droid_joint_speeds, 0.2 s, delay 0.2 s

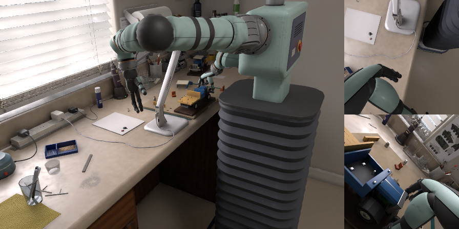R joints 4 38 -33 129 36 -99 80, 348 -200 60, -1 0 -100, 100 -5 -1, 49, tips 14 -2 105, 13 82 106, 5 37 53. L joints 68 89 -76 112 134 -114 45, 300 398 231, -71 41 -57, -49 29 82, 81, tips 13 10 103, 18 -89 104, 3 -90 105. Torso joints 408. Base. Camera -273 1112 612, 49 -76 -43, -85 -52 -4

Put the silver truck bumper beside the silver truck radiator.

[-0.01, 0.00, -0.03, -0.06, -0.07, 0.09, -0.02, 0.59, 0.002, 0.025, -0.005, 0.003, -0.025, -0.003, 0.000, 0.000, 0.000, 0.00, 0.00, 0.00, 0.00, 0.00, 0.00, 0.00, 0.00, 0.000, 0.000, 0.000, 0.000, 0.000, 0.000, 0.000, 0.000, 0.000, 0.000, 0.000, 0.000, 0.00]
